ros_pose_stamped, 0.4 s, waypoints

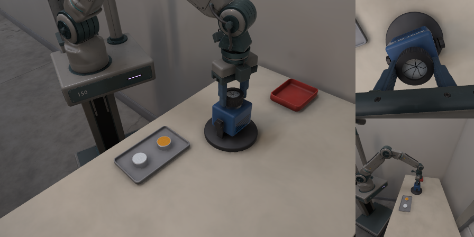R 584 293 138, 1 0 -100, -4 100 0, 56. Camera 1117 -96 637, -70 29 -66, 44 90 -7
pose: {position: {x: 0.5844, y: 0.2931, z: 0.1380}, orientation: {x: -0.018, y: 1.000, z: 0.001, w: 0.005}}
gripper: {position: 0.0561}

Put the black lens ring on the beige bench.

pose: {position: {x: 0.5826, y: 0.2940, z: 0.1400}, orientation: {x: -0.441, y: 0.897, z: -0.003, w: 0.004}}
gripper: {position: 0.0463}
